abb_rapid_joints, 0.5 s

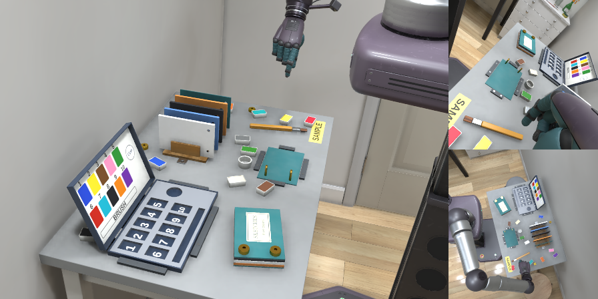R joints 71 77 35 72 -16 70 -137, 382 -309 168, 1 0 -100, -11 99 0, 34, tips 15 13 124, 15 81 125, 6 44 75, -10 40 66, -21 39 60. Torso joints 903. Base. Camera 27 931 705, 34 -77 -54, -90 -43 4
MoveAbsJ [71.1,77.3,35.4,71.6,-16.5,69.9,-137.5], vmax, fine, tool0;
g_MoveTo 34.0;
Set_thumb [15.0,13.1,124.3];
Set_index [14.6,80.7,125.2];
Set_middle [5.9,43.6,74.6];
Set_ring [-10.1,40.3,66.3];
Set_little [-21.1,39.0,59.6];
Set_torso [903.3];
Set_base [0.0,0.0,0.0];

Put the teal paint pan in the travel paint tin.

MoveAbsJ [80.1,81.4,39.3,80.6,-9.7,45.2,-134.9], vmax, fine, tool0;
g_MoveTo 33.6;
Set_thumb [14.3,13.5,124.4];
Set_index [14.6,80.7,125.1];
Set_middle [5.9,44.3,74.5];
Set_ring [-10.1,40.4,66.4];
Set_little [-21.6,38.6,59.5];
Set_base [-0.2,0.2,0.0];
